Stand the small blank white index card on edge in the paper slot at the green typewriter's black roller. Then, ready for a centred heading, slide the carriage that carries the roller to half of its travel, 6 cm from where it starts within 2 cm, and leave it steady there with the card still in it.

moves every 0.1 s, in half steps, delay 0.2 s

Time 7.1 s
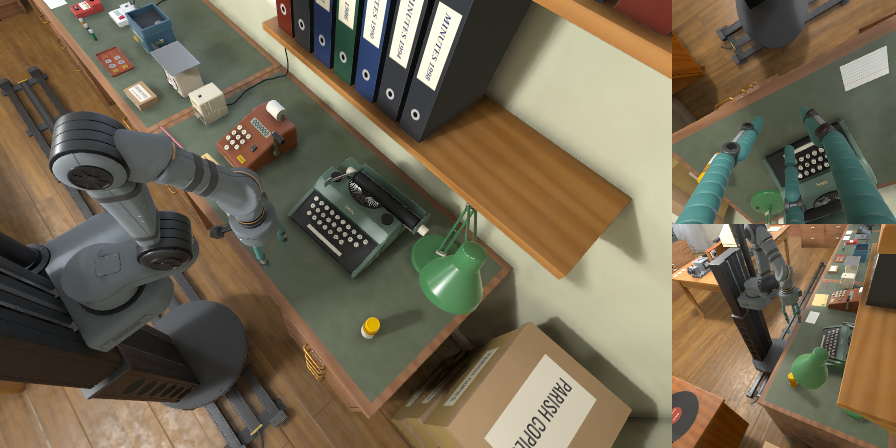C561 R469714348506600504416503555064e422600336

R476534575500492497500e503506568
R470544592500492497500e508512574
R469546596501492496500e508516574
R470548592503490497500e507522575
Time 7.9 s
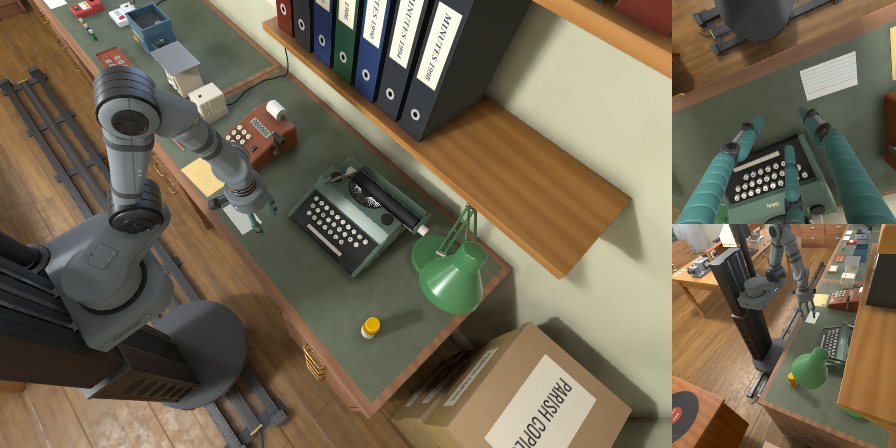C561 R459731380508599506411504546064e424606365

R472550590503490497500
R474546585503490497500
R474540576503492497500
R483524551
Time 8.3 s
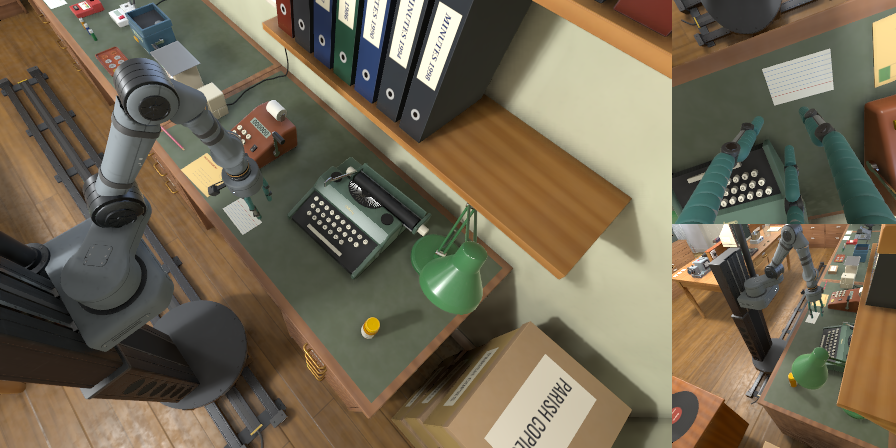C561 R452742400510599508408506540064e424615381

R493508521
hold
hold
R503520503
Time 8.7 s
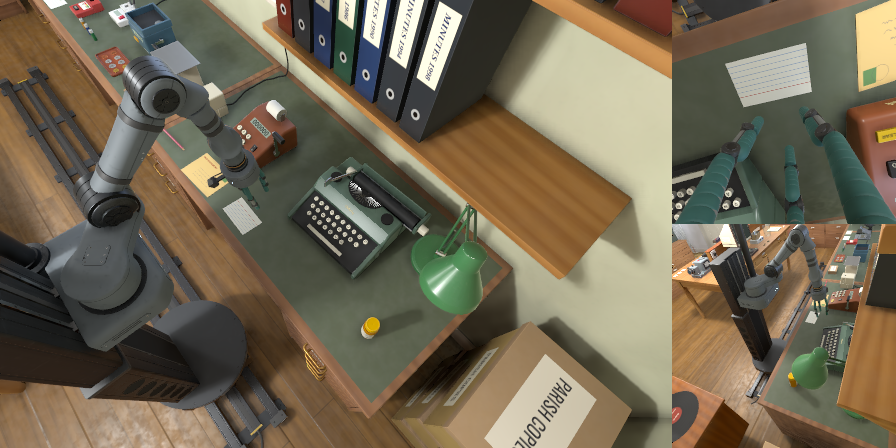C561 R449748411511599509407507537064e423620390

R504540501
R506544500499498501500
R504538501
R501528501
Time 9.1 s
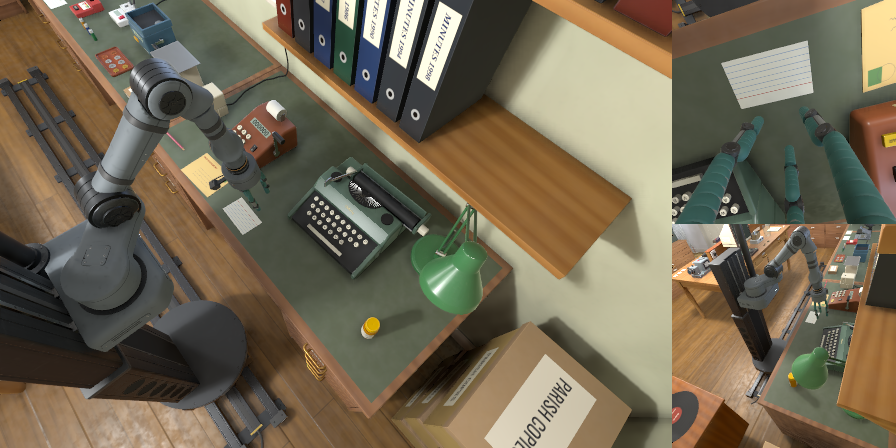C561 R449752411511599509407507537064e425624392

R497518497
R480508486501488499500
R460506475500476500500
R451506467499470501500
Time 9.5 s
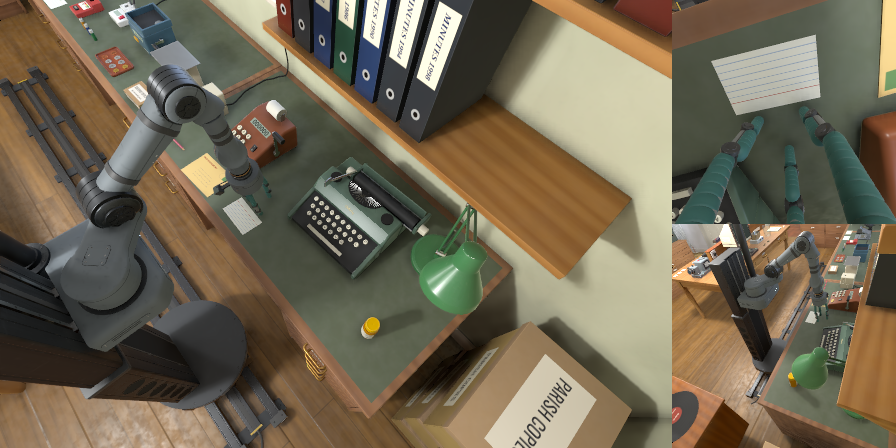C561 R450758411510599508407507536064e429628394

R443506466497470503500
R452506475499468501500e487502490
R456506473499468501500e489502486
R455506469497472503500e486504486
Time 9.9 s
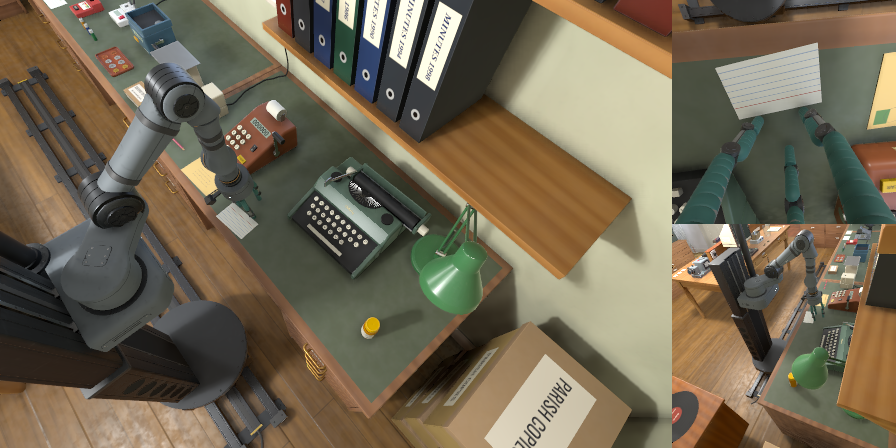C561 R441758406509599511402507517064e429626393

R459506473497476503500e483504486
R467506476499484501500e490504487
R477506480500490500500e492506489
R487506484e496504490
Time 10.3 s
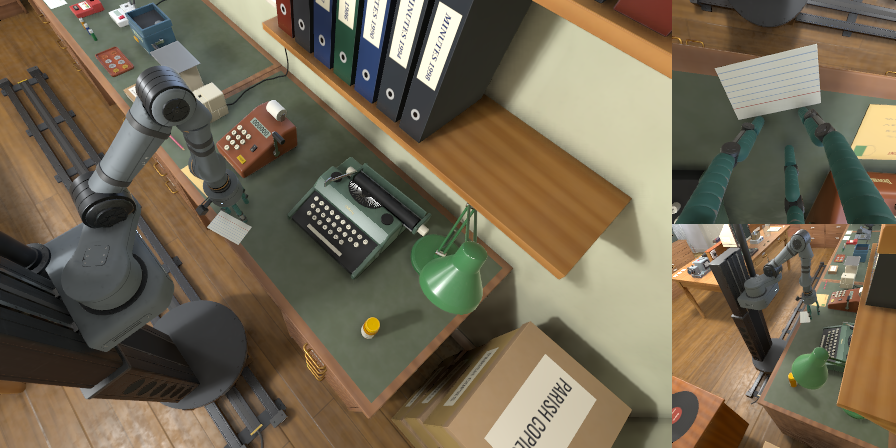C561 R433758401506599512400507496064e425626390

hold
R499506496
hold
R497506497
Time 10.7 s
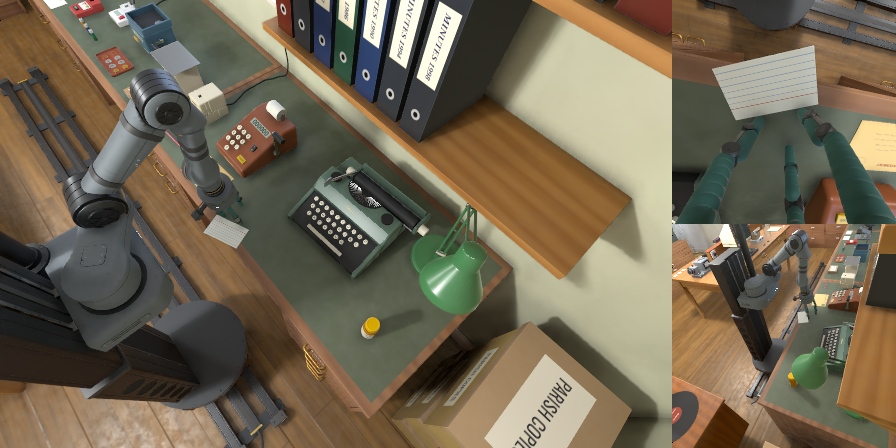C561 R430758399506599513401507491064e424626388

R494506497499498501500
hold
hold
R492490494497496494490e458492489
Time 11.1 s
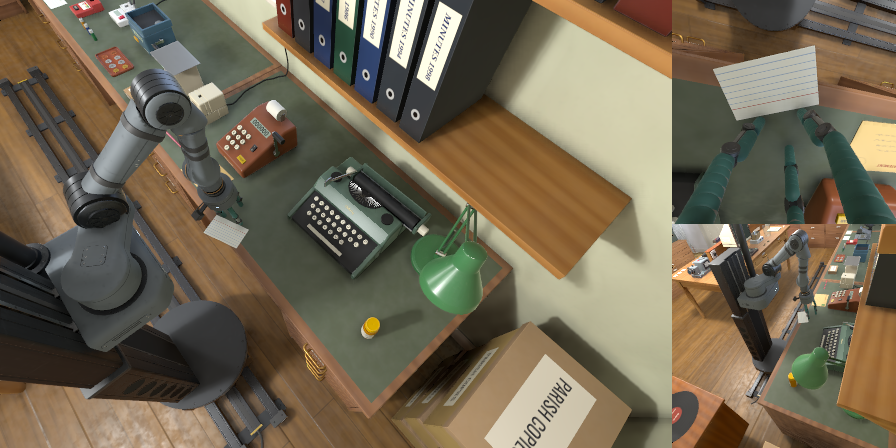C561 R430758399506599513401507491063e424626388

R487476493494494489490e424482480
R486474494493492484460e410484480
R483484497492492486463e426492494
R483490497492492486500
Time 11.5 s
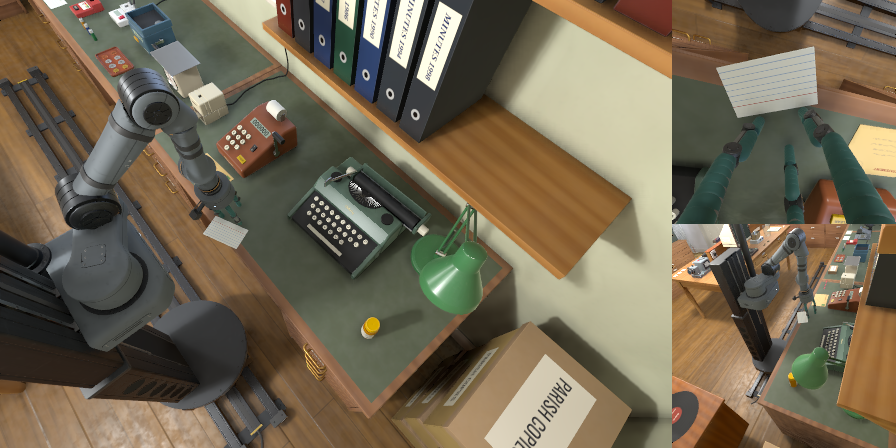C561 R429756398509599510401511487059e416624386

R484492493490492482500
R484494490487488476500e458498534
R477496489484486473500e432512531
R472498489483484472500e422520530
